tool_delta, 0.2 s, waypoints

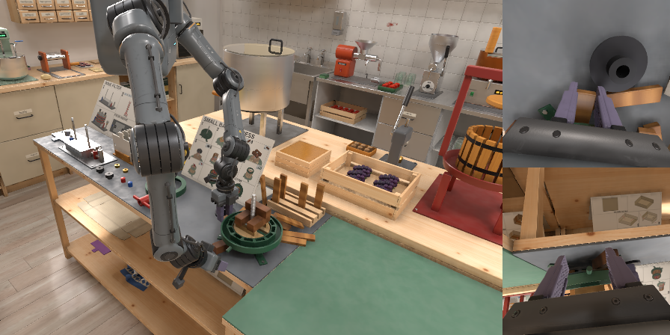R -73 775 828, 34 72 60, -87 -1 50, 60. L -60 787 1094, 0 100 0, 75 0 66, 29. Base. Camera 817, 3 46 89, 100 -5 0

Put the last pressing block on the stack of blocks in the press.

R481513508503511508488 L527485500500500484471 B500500500
